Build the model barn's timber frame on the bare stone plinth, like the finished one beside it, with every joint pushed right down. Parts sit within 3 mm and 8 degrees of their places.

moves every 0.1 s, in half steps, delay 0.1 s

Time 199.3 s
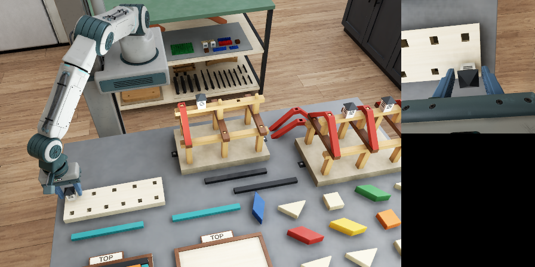C546 R387732400501600500402501480047e416629470

hold
R500500502500498500500
R500500502500498500460
R500500500500500500460
R500500500500500500467
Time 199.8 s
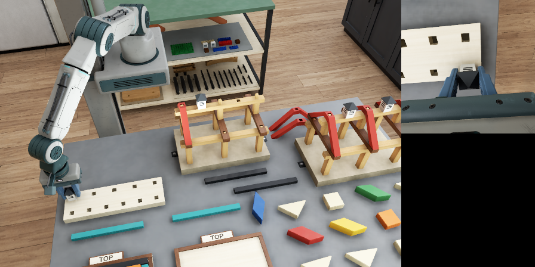C546 R387733400501600500402501480031e415630470

hold
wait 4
R500484500
R500466500
R500434500
R504414500
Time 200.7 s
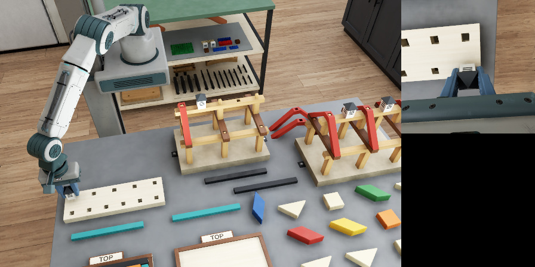C546 R387730400501600500402501480030e416628471

R520410498
R542422496
R574438496
R602446496
R618450500
